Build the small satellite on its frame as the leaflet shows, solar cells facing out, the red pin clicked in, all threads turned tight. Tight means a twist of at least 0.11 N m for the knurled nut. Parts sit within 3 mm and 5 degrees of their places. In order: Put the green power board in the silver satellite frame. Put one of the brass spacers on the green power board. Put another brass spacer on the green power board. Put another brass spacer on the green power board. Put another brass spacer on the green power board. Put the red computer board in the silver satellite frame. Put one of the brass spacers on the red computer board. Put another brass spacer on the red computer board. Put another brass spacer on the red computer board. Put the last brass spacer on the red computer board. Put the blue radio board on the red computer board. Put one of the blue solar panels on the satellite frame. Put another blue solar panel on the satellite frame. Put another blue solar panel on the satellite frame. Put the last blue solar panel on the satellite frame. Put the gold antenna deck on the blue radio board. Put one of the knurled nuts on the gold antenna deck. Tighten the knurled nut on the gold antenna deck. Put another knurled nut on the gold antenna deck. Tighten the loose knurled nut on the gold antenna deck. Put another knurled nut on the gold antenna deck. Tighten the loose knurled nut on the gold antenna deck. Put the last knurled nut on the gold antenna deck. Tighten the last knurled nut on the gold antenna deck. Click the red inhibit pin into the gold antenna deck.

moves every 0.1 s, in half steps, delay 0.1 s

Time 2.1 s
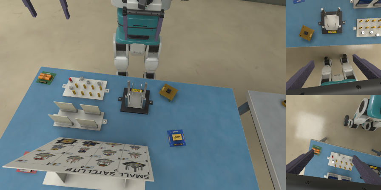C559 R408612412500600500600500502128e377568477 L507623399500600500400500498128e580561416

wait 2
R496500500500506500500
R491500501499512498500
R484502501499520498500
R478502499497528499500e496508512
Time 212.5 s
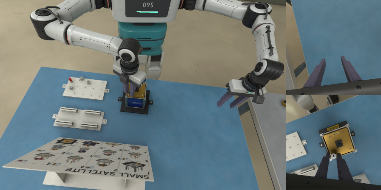C559 R496659347500600500593500464023e425593371 L612661334500600500400500509052e628590407

R500500500500392500500
R500500500500392500500
R500500500500390500500e500500500
R500500500500390500500
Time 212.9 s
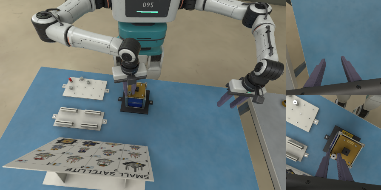C559 R496659347500600500590500543023e425594371 L612661334500600500400500509052e628590407

R500500500500398500500
R500500500500436500500
hold
hold
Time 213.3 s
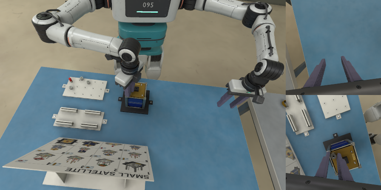C559 R496659347500600500551500586023e425595371 L612661334500600500400500509052e628590407

R500500500500500500477
hold
hold
hold
hold
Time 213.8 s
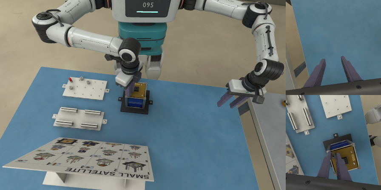C559 R496659347500600500550500586017e425595371 L612661334500600500400500509052e628590407

hold
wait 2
R500500500500546500500
R500500500500592500500
R499500498500608500500e497490502
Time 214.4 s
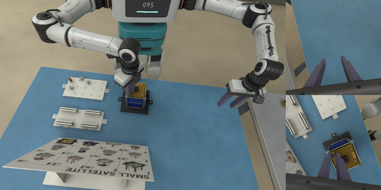C559 R496659347500600500576500565017e425595371 L612661334500600500400500509052e628590407

R499500498500608500500
R499500498500610500500
R499498498500610500500
R499498498500610500500
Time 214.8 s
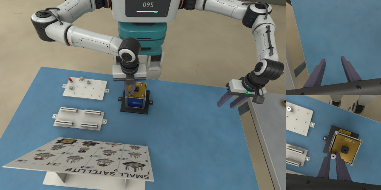C559 R496659347501600500599500489017e425593371 L612661334500600500400500509052e628590407

R499498498500610500500
R499496498501610502500e501486502
R497496499501610502500
R497496499498610501500
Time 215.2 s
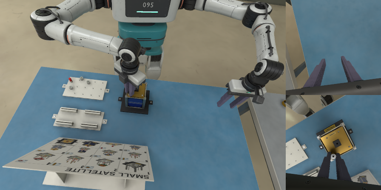C559 R496659347501600501559500419017e425592371 L612661334500600500400500509052e628590407

R497496499498610501500
R497496499500610500500
R497496499501610502500e501486502
R497496499501610502500
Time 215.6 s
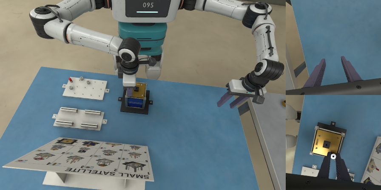C559 R496659347501600500481500402017e425590372 L612661334500600500400500509052e628590407

R497496499501610502500
R497496499500610500500
R498496501500610500500
R498496501501610502500e504482502
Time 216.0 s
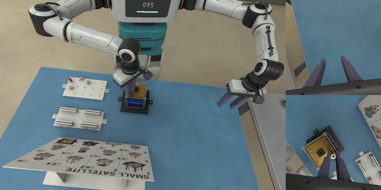C559 R496659347501600500416500446017e425588372 L612661334500600500400500509052e628590407

R498496501501610502500
R499496498498612501500
R499498498498612501500
R499498498500612500500
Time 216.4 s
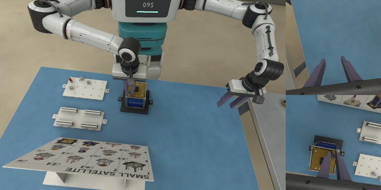C559 R496659347500600500403500525017e425585372 L612661334500600500400500509052e628590407

R498498501501610502500
R498498501501610502500e502484503
R498498501500612500500
R500498500500610500500
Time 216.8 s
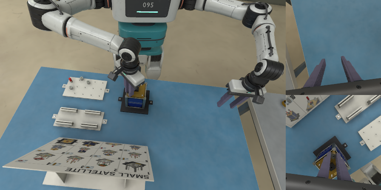C559 R496659346500600500453500588017e426583373 L612661334500600500400500509052e628590407

R501498502500604500500
R501498502500566500500
R500500500500524500500
hold
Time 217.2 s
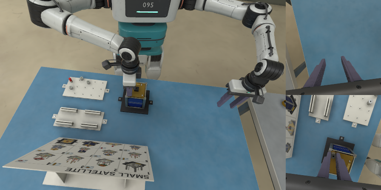C559 R496659347500600500500500600017e426581373 L612661334500600500400500509052e628590407

hold
R500500500500500500511
hold
hold
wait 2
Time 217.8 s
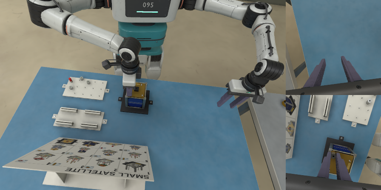C559 R496659347500600500500500600027e426581373 L612661334500600500400500509052e628590407

hold
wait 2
R500490500
R498480501500496500500
R489476505500474500500
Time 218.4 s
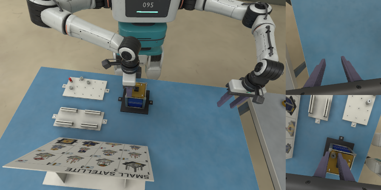C559 R496658347500600500500500600028e426581373 L612661334500600500400500509052e628590407

R477476512500450500500
R462486522500434500500e461494517
R447498529500426500500
R439510534500424500500
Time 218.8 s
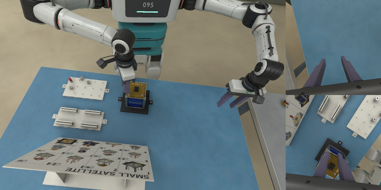C559 R488654351500600499455501589028e417580377 L612661334500600500400500509052e628590407

R433516535501424502500
R431522537501422502500
R429526538501422502500
R429528540502424499500
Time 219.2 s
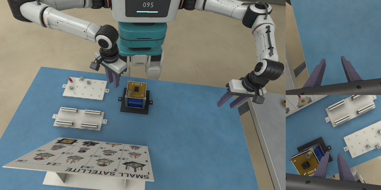C559 R473659359500600499413500550028e403586385 L612661334500600500400500509052e628590407

R429530540502424499500
R427532539501422502500
R427534539501422502500e444526561
R430536539500422500500e448526568
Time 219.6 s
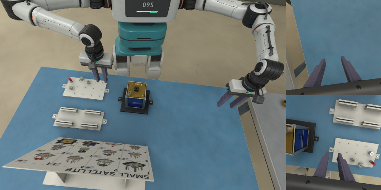C559 R457666368500600500400500494028e389592398 L612661334500600500400500509052e628590407

R432538538500422500500e450524574
R433538535501424502500
R438538532501424502500
R445538530500426500500
